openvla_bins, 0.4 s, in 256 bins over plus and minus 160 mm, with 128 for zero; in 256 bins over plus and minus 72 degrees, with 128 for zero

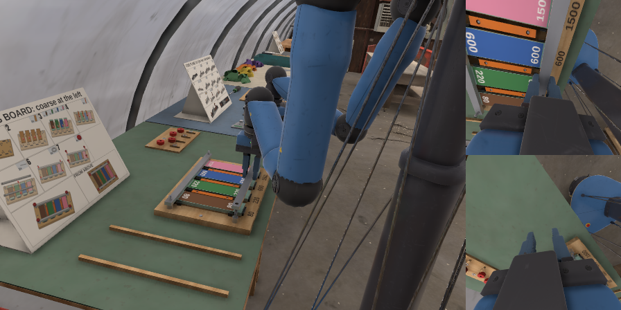R 126 -67 1333, -10 92 39, 70 34 -63, 36. L 51 56 1061, -9 91 40, 97 18 -18, 19. Base. Camera 530, 9 -92 -38

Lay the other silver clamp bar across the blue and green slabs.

128 128 128 128 128 128 97 128 131 129 127 128 128 1 128 128 128
